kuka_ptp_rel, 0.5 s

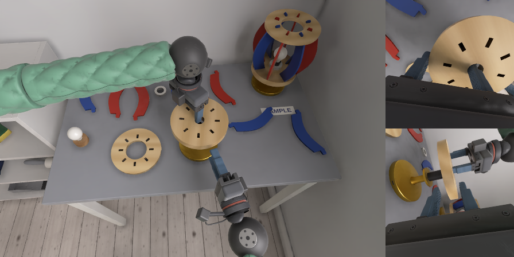R joints -2 13 -30 103 88 -21 13, 652 73 146, 62 79 0, 0 0 100, 38. L joints 39 38 -54 99 52 -95 -149, 739 214 150, 0 1 -100, -27 -96 -1, 74. Torso joints 886. Base. Camera 425 -6 697, 42 28 -86, 55 -84 0

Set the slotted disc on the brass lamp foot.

R: PTP_REL {A1 0.79, A2 -0.93, A3 -0.24, A4 -1.14, A5 0.38, A6 0.03, A7 -1.10}
L: GRIP(64.2)
